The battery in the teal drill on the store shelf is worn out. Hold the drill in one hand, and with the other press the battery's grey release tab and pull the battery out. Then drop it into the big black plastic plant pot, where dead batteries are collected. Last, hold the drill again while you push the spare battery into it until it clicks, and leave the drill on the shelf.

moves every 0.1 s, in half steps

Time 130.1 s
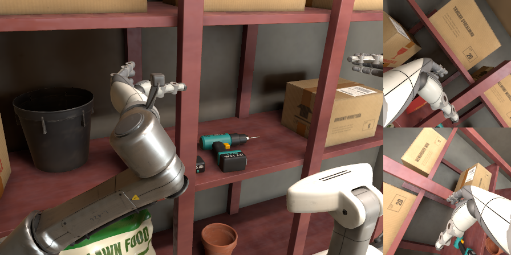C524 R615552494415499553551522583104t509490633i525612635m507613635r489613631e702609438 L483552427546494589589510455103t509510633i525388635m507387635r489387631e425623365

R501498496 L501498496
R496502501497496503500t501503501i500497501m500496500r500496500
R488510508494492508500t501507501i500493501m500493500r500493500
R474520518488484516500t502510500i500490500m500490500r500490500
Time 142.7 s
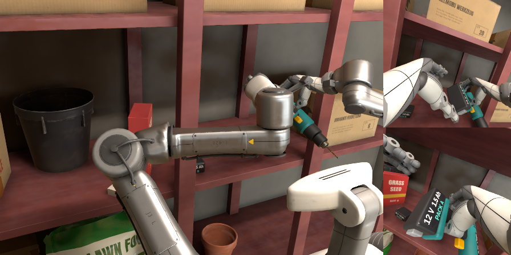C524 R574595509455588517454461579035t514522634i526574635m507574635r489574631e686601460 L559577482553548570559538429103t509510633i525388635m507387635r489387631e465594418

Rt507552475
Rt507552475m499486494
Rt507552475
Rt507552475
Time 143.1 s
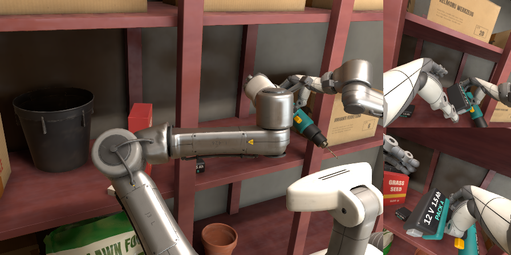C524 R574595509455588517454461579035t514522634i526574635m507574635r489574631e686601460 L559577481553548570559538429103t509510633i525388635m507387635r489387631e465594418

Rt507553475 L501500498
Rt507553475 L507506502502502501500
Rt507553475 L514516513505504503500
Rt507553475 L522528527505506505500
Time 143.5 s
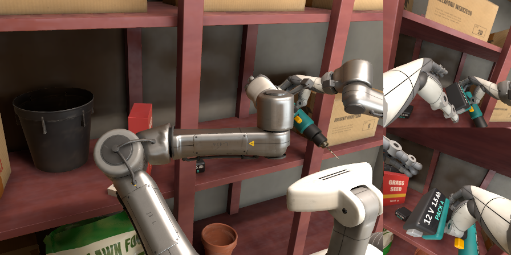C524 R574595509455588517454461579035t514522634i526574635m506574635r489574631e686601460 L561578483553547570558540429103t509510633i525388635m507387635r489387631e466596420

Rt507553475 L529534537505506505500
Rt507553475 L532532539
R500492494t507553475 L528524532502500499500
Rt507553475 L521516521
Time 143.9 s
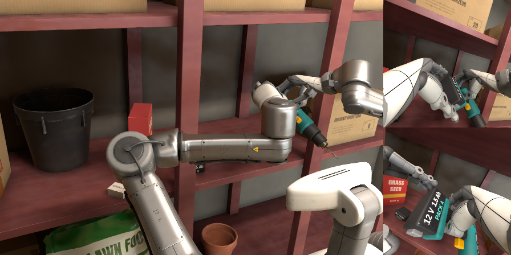C524 R574595510455588517454461579035t514522634i526574635m506574635r489574631e686601460 L566585491554547570555543428103t509510633i525388635m507387635r489387631e471600427

Rt507553475 L513510511
Rt507553475 L504504501
Rt507553475 L499500496
Rt507553475
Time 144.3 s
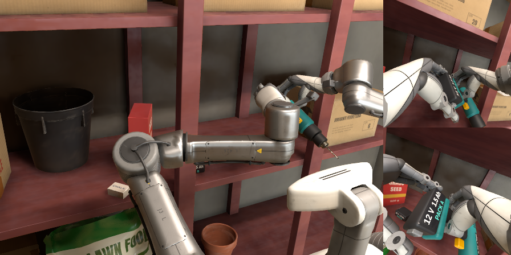C524 R574595509455588517454461579035t514522634i526574635m506574635r489574631e686601460 L569587494554547570555543429103t509510633i525388635m507387635r489387631e473602429

Rt507553475
Rt507553475
Rt507553475
Rt507553475 L498496494
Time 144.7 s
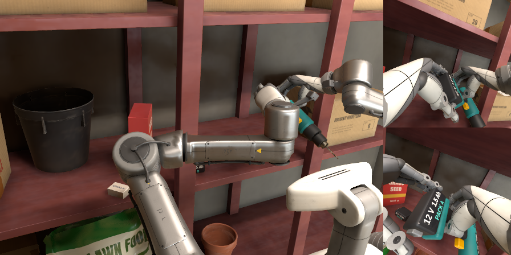C524 R574595509455588517454461579035t514522634i526574635m506574635r489574631e686601460 L569587494554547570555543429103t509510633i525388635m507387635r489387631e473602429

Rt507553475
Rt507553475 Le497498497
Rt507553475
Rt507553475
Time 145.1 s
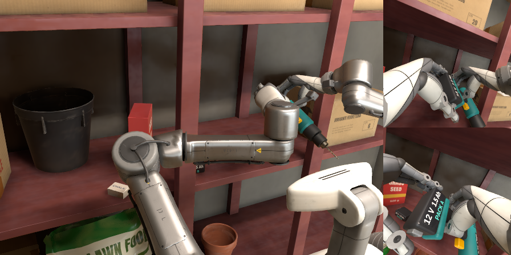C524 R574595509455588517454461579035t514522634i526574635m506574635r489574631e686601460 L569587494554546570555543429103t509510633i525388635m507387635r489387631e472601428

Rt507553475 Lt500499500i500501500m500501500r500501500
Rt507553475r501493498 Lt501496501i500504501m500504500r500504500
Rt507553475 Lt501494500i500505500m500505500r500505500
Rt507553475 Lt501494500i500506500m500505500r500505500
Rt507553475 Lt501496500i500504500m500505500r500505500
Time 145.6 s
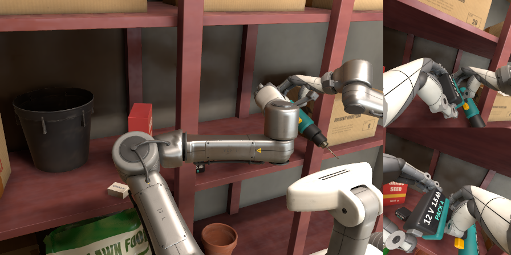C524 R574595509455588517454461579035t514522634i526574635m506574635r489574631e686601460 L569587494554547570555543429093t510503634i525395635m506393635r489392631e472601428

Rt507553475 Lt501495500i500505500m500505500r500505500
Rt507553475 Lt501494500i500505500m500505500r500505500
Rt507553475 Lt500498500i500505500m500505500r500505500
Rt507553475 Lt500496500i500502500m500501500r500506500
Rt508553475 Lt501473500i499513501m500506500r500504500
Rt508553475 Lt503452495i499525501m500512500r500506501
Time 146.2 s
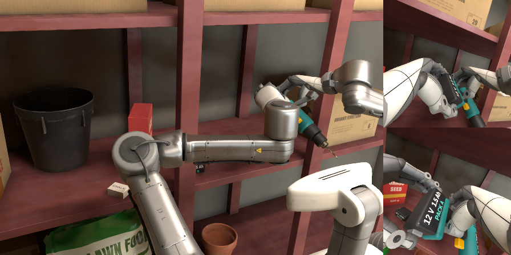C524 R574595509455588517454461579035t514522634i526573635m506574635r489574631e686601460 L569587494554546570555543429086t510500633i525398635m506397635r489398631e472601428

Rt508553475 Lt505441489i498532499m500517499r500509501
Rt508553475i496472490 Lt504447489i498533499m500517499r500510501
Rt508553475 L495496491t504446487i498535497m500520498
Rt508553475 L494494487t504446487
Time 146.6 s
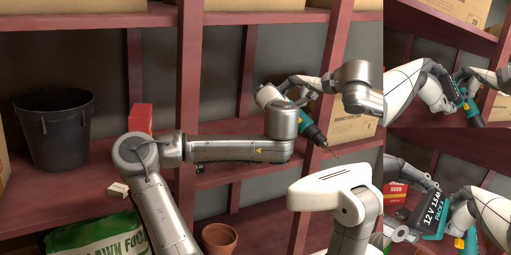C524 R574595509455588517454461579035t514522634i526573635m506574635r489574631e686601460 L569587494554547570555543429079t511495634i525400636m507399635r489399632e472601428

Rt508553475 L490490480t504446487
Rt508553475 L485484475t504446487m499519498
Rt508553475 L481480468t504446487r500508500
Rt508553475 L478480467t504445486
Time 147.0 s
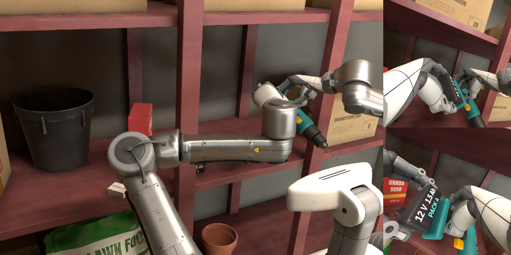C524 R574594509455588517454461579035t514522634i525574635m506574635r490574631e686601460 L566585491554546570555543429079t511495634i525401636m506400636r489400632e470600426

Rt508553475 L481480470t504445486m500518498r500508500
Rt508553475 L482480472t504445486
Rt508553475 L488484479t504445487
Rt508553475 L494492487t504445487
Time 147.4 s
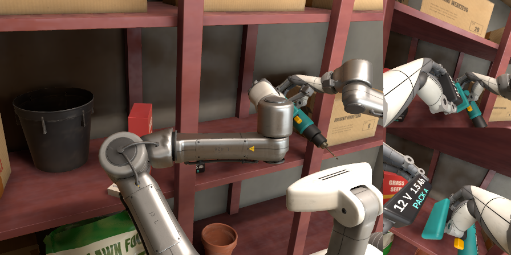C524 R574594509455588517454461580035t514522634i525574635m506574635r490574631e686601460 L563582486554546570556543429079t511495634i525401636m507400636r489400632e467599423

Rt508553475 L498496492t504445487
Rt508553474 Lt504445487
Rt508553474 Lt503445487
Rt508553474 Lt503445487
Rt508553475r500494499 Lt503445487
Rt508553474 L498496492t503445487
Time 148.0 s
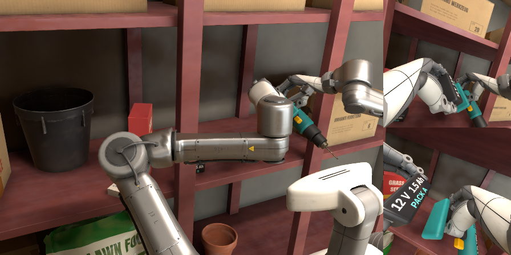C524 R574595509455588517454461580035t514522634i525574635m506574635r489574631e686601460 L563582486554547570555543429079t511495634i525401636m507400636r489400632e467599423

Rt508553474 Lt503445487
Rt508553474r500493498 Lt503445487
Rt508553474 Lt503445487
Rt508553474 Lt503445486
Rt508553474 L495494491t503445486
Rt508553474 L486488481t503445487
Rt508553474 L476476467501498504500t503445487e482484472
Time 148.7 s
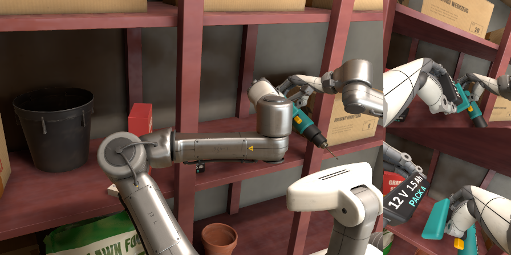C524 R574595509455588517454461580035t514522634i525574635m506574635r489574631e686601460 L562581485554547570555543429079t511495634i525401636m507400636r489400632e466598422

Rt508553474 L462458448499494511500t502445487
Rt508553474 L454442432499490517500t502445487
Rt508553474 L450430421499482525500t502445487
Rt508553474 L445426422501472533500t502445487
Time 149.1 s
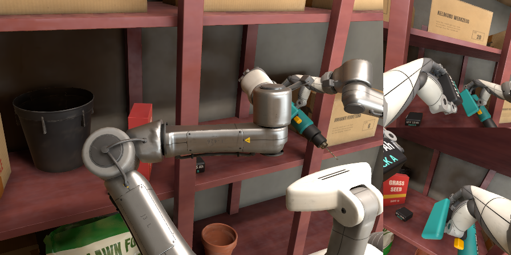C524 R574594509455588517454461580035t514522634i525574635m506574635r489574631e686601460 L552571474543552574556549433079t511495634i525401636m507400636r489400632e463589410

Rt508553474 L430430430503466532500t502445487
Rt508553474m500486494 L414444445505464526500t502445487e490462428
Rt508553474 L399458458509464516500t502445486e473484435
Rt508553474 L389468467513466511500t502445486e464490423
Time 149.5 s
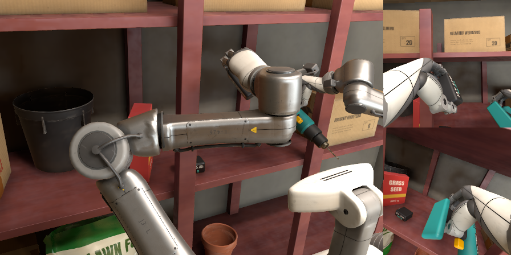C524 R574594509455587517454461580035t514522634i525574635m507574635r489574631e686601460 L534559463513555583560562449079t511495634i525401636m507400636r489400632e460580394

Rt508553474 L382476473515468508500t502445487r501508500e459500422
Rt508553474 L381480476516470504500t502445487i498533497e457514437
Rt508553474 L385484476515470502500t502445487e456526456
Rt508553474 L387486484515472502500t502445486e458532462
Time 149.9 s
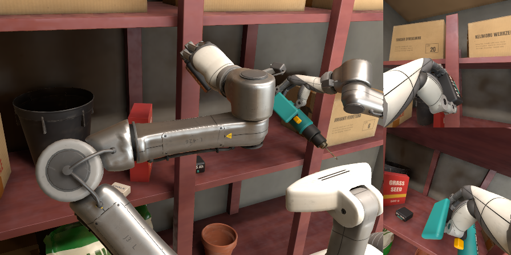C524 R573594509455588517454461580035t514522634i525574635m507574635r489574631e686601460 L509555459493545589567568470079t511496634i525401636m507400636r489400631e451582380

Rt508553474 L386492493513474501500t501445486e457536464
Rt508553474 L382496500512476499500t501445486e458540468
Rt508553474 L380500509508478500500t501444487e461540474
Rt508553474 L382506517506480498500t501444487e467540478
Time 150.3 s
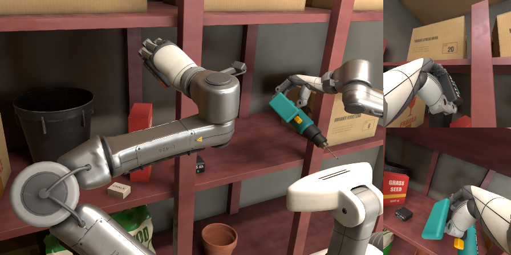C524 R574594509455588517454461580035t514522634i525574635m507574635r489574631e687601460 L487554460479539590570570486079t511496634i525401636m507400636r489400631e442590373

Rt508553474 L387508526502484499500t501444487e471538485
Rt508553474 L391512533499486498500t501444486e474536491
Rt508553474 L394514543497490497500t501444486e476538503
Rt508553474 L396518550495492497500t501444486
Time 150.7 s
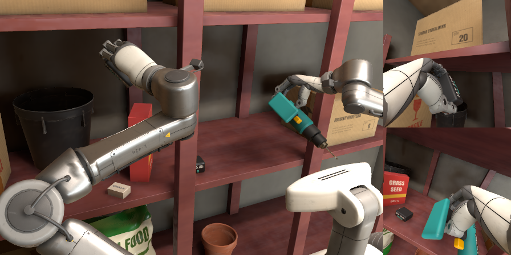C524 R574594509455588517454461580035t514522634i525574635m507574635r489574631e687601460 L463556467470539587572569494079t511496634i525401636m507400636r489400631e437597370

Rt508553474 L399522556491494498500t501444486
Rt508553474 L402524559491496496500t501444486
Rt508553474 L408526564488500495500t501444486
Rt508553474 L411528569486502496500t501444486e496518530
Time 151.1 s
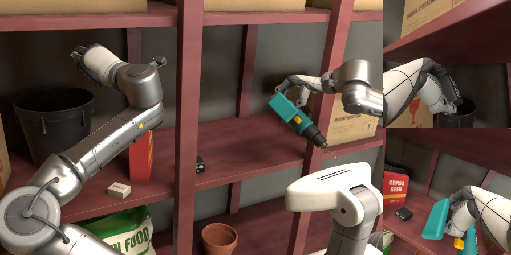C524 R574595509455588517454461580035t514522634i525574635m507574635r489574631e687601460 L439563483468548582574566490079t511496634i525401636m507400636r489400631e434603374

Rt508553474 L416528572486502496500t501444486e502512537
Rt508553474 L419530573486502496500t501444486e504512545
Rt508553474 L421534572484504496500t501444486e507514552
Rt508553474 L421538572484504496500t501444486e510514557
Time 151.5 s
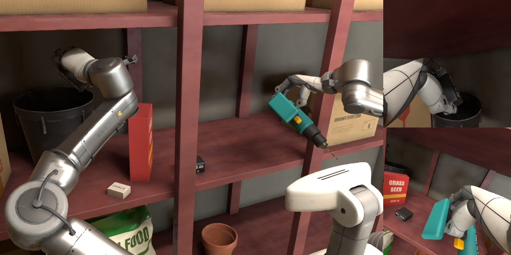C524 R574594509455588517454461580035t514522634i525574635m507574635r489574631e687601460 L423569497471557577576562482079t511496634i525401636m507400636r489400631e435606382

Rt508553474 L421542572486504496500t501444486e514514563
Rt508553474 L425546571486504496500t501444486i499532497r500508500e517514568
Rt508553474 L428554568486504496500t501444486e520518571
Rt508553474 L436562562489502497500t501444486e520524569
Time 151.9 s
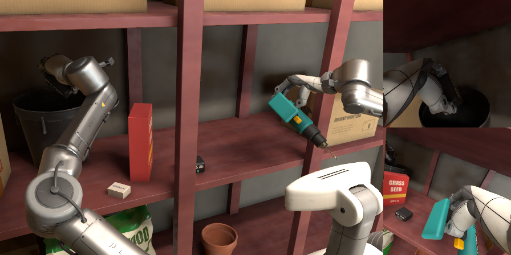C524 R573594509455588517454461580035t514522634i525574635m507574635r489574631e687601460 L407580513476567570578557472078t511496634i526401636m507400636r489400631e438608395

Rt508553474 L447570548491502498500t501444486e514530556
Rt509553474 L464568533493502498500t501444486e507530540
Rt509553474 L482554516t501444486e500526523
Rt509553474 L497534503500500500500t501444486
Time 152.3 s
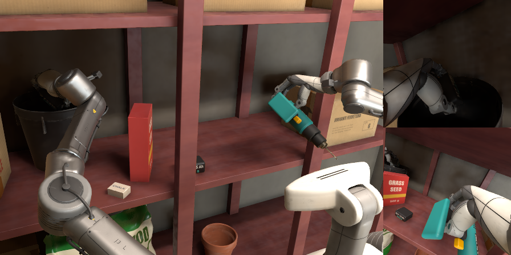C524 R574595510455588517454461580035t514522634i525574635m507574635r489574631e687601460 L396596524478572566578553467078t511496634i526401636m507400636r490400631e439614401

Rt509553474 L501516496t501444486
Rt509553474 Lt501444486
Rt509553474 Lt501444486
Rt509553474 Lt501444486
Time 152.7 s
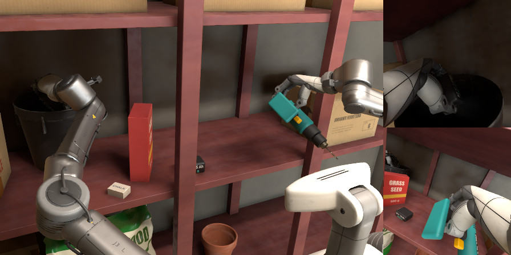C524 R574594509455588517454461580035t514522634i525574635m507574635r489574631e687601460 L396599523478572566578553467078t511496634i526401636m507400636r490400631e438615401

Rt509553474 Lt501444486
Rt509553474 L503496495t501444486
Rt509553474 L505496495t501444486
Rt509553474m500486495 L505494495t501444486
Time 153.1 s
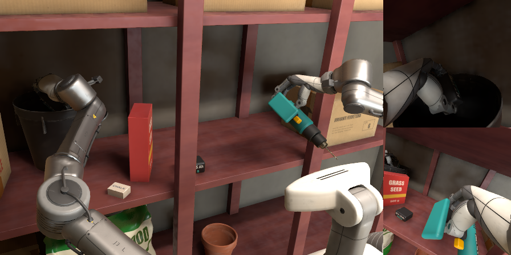C524 R574595509455588517454461580035t514522634i525574635m507574635r489574631e687601460 L396599524478572566578553467078t511496634i526401636m507400636r490400631e438615401

Rt509553474 Lt501444486
Rt509553474 L503496495t501444486
Rt509553474 Lt501444486
Rt509553474 L501498496t500449490i498529498m499515498
Rt509553474 Lt499476499i499513501m500507500r500503500
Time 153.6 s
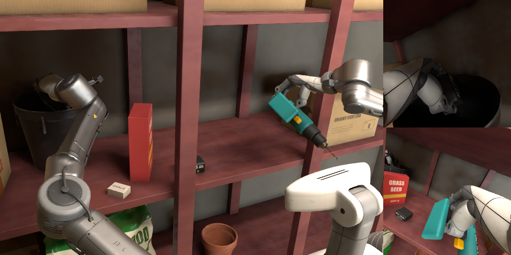C524 R574594509455588517454461580035t514522634i526574635m507574635r489574631e687601460 L396599524478572566578553467079t511496634i526401636m507400635r490400631e438615402

Rt509553474 Lt500501500i500499500m500500501r500499500
Rt509553474 Lm500499500
Rt509553474 Lr500499500
Rt509553474 Lt501496500i500501500m500500499
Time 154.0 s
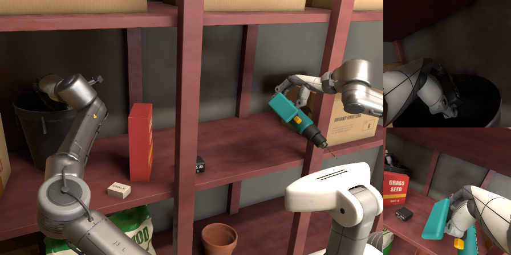C524 R574594509455588517454461580035t514522634i526574635m507574635r489574631e687601460 L396599524478572566578553467087t510502633i526398636m507398636r490398631e438615402

Rt509553474 Lt500497500i500499500m500499500r500499500
Rt509553474 Lt500499500i500495500m500495500r500495500
Rt509553474 Lt500502500i500492500m500491500r500492500
Rt509553474 Lt499507500i499490499m499490500r499490500
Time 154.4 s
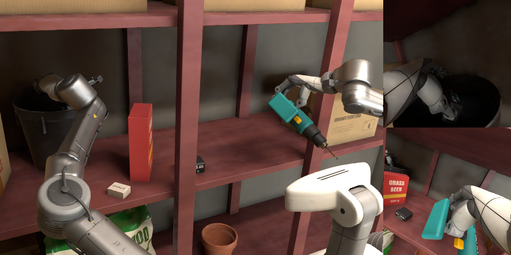C524 R574594509455588517454461580035t514522634i526574635m507574635r489574631e687601460 L396598524478572566578553467095t510502633i526391635m507391636r490391631e439615402

Rt509553474 Lt499509500i499494499m499494500r499494500
Rt509553474 Li499498500
Rt509553474 Lt500502500
Rt509553474
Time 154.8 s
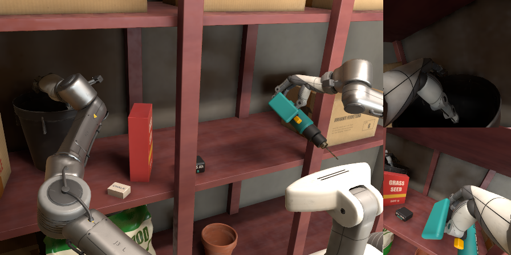C524 R574594509455588517454461580035t514522634i526574635m507574635r489574631e687601460 L396599524478572566578553467103t509510633i525388635m506387636r489387631e439615402

Rt509553474 Lt500499500
Rt509553474m499486494
Rt509553474
Rt509553474 Li500499500m500501500r500501500
Rt510553474 L502488491t500497501i500503500m500505500r500504500
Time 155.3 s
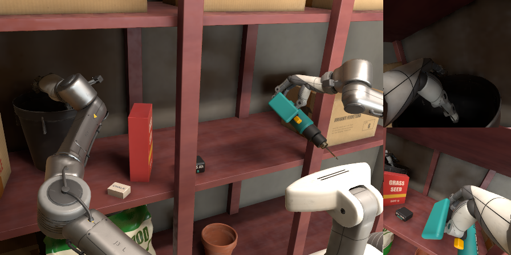C524 R574594509455588517454461580035t514522634i526574635m507574635r489574631e687601460 L396599524478572566578553467103t509509633i525389635m506387636r489387631e439615402

Rt510553474 L505472488t501494501i500506500m500508500r500507500
Rt510553474 L516450475497502503500t501491501i500509500m500510500r500510500
Rt510553474 L532436458493506504500t501492500i500509500m500510500r500510500
Rt510553474 L550434436488510508500i500505500m500505500r500505500
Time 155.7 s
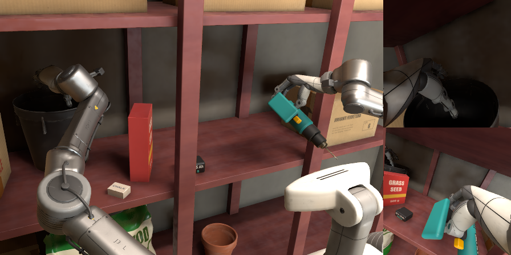C524 R574595509455588517454461580035t514522634i526574635m507574635r489574631e687601460 L399590520478573564577554465086t510501635i525399635m506398636r489398631e439611399

Rt510553474 L564444419482512511500t500500499i500505500m500505500r500505500e495458445
Rt510553474 L575462412477516513500t499500500i500505500e492462436
Rt510553474 L579480411475518513500t500503500i501500500m500500499r500501500e490472434
Rt510553474 L583492410475518513500t500499499i501500500m500501500r500501500e490480436
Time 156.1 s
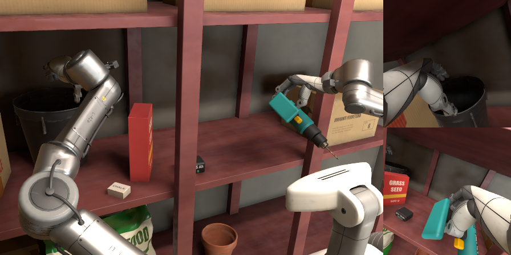C524 R574594509455588517454461580035t514522634i526574635m507574635r489574631e687601460 L414582503477580556567555450080t510500635i525404636m506402635r489402631e437603385

Rt510553473 L583502412473518514500t501497499i500499500e493482440
Rt510553473 L584508414472520512500t500496500i499504500m500502500e496484443
Rt510553473 L584512414472520512500t501475500i499516500m500509499e500484448
Rt510553474 L587516413472518512500t500499500i500499500m501500500
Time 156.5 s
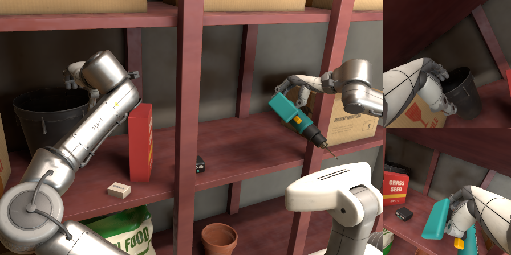C524 R574595509455588517454461580035t514522634i526574635m507574635r489574631e687601460 L431584485474586544553550432069t511492635i524408636m506405635r489403631e435600371

Rt510553474 L591516416472518512500t500503499i500495500m500498500
L595516423472518510500
L596518429472516510500
L602518436473514508500e517472493
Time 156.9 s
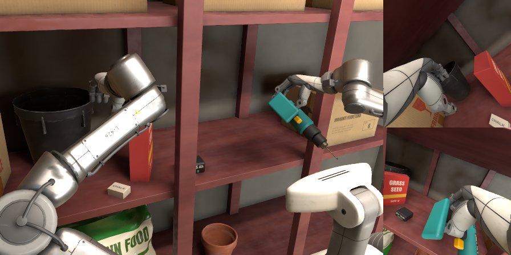C524 R574594509455588517454461580035t514522634i526574635m507574635r489574631e686601460 L450588468471590531540541418075t511495634i525404636m506403635r489403631e436597364

L606518441473512506500e521466502
L611516450474510503500e525462516
L613518458476510503500
L617518467477508500500
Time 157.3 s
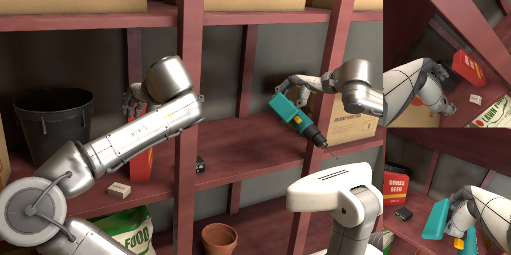C524 R574594509455588517454461580035t514522634i526574635m507574635r489574631e686601460 L469592458468593519533529410075t511495634i525404636m506403635r489403631e441590365

L618518477477504498500
L620518489478502496500
L620518499481500493500e565446561
L619518510483498492500e578440548
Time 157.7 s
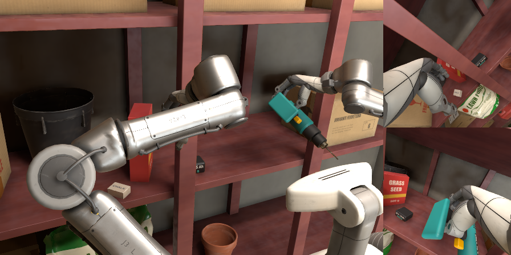C524 R574595509455588517454461580035t514522634i526574635m507574635r489574631e686601460 L497597454470595504530513406075t511495634i525404636m506403635r489403631e452580377

L615518517483498492500e582446556
L609522531486498494500e579464573
L600528546490498494500e576478584
L579536567493498496500e566494587
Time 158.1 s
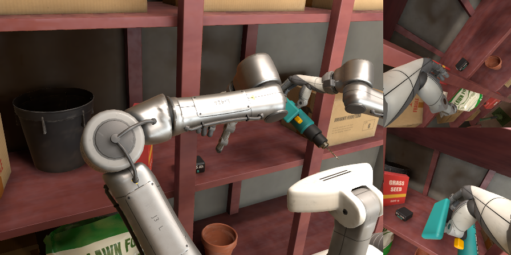C524 R574594509455588517454461580035t514522634i526574635m507574635r489574631e686601460 L521601461474596493532502405075t511495634i525404636m506403635r489403631e469571390

L556540586498500499500e558508587
L523542597503502503500
L498542602508504506500
L477540600510504507500
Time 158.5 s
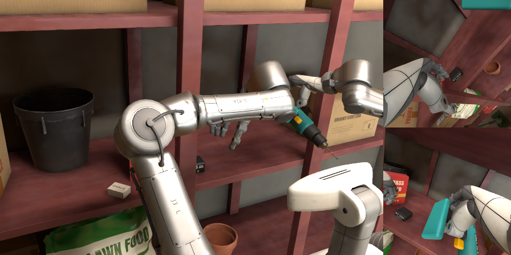C524 R574595510455588517454461580035t514522634i526574635m507574635r489574631e686601460 L528610481472596492532502405075t511495634i525404636m506403635r489403631e479574406

L464540600512504507500
L457544597512504507500e498542551
L454552594512504507500
L456558579510504507500e485556548
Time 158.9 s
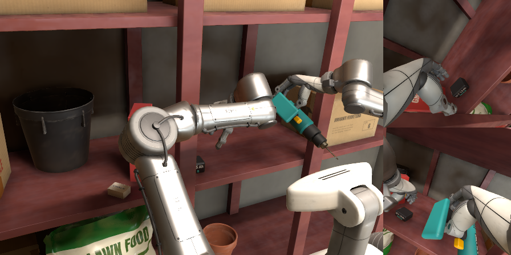C524 R574594509455588517454461580035t514522634i526574635m507574635r489574631e686601460 L521620503467594499530510405075t511495634i525404636m506403635r489403631e480582417

L456564564508504506500
L463556540507502504500
L471542516
L484524501
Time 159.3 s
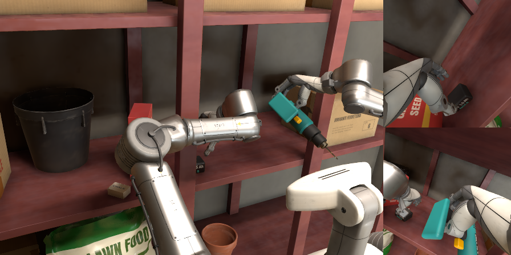C524 R574595510455588517454461580035t514522634i526574635m507574635r489574631e686601460 L514632514464593503528514405075t511495634i525404636m506403635r489403631e476591423

hold
hold
hold
hold
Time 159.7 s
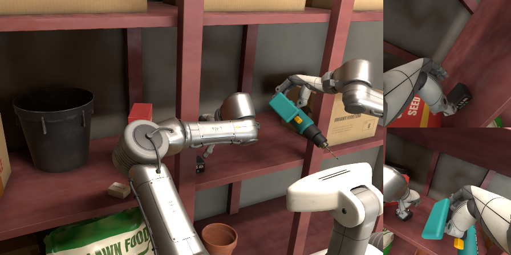C524 R574594509455588517454461580035t514522634i526574635m507574635r489574631e686601460 L514633513464593504528515405075t511495634i525404636m506403635r489403631e475592423

hold
L495498495
L494498493
hold
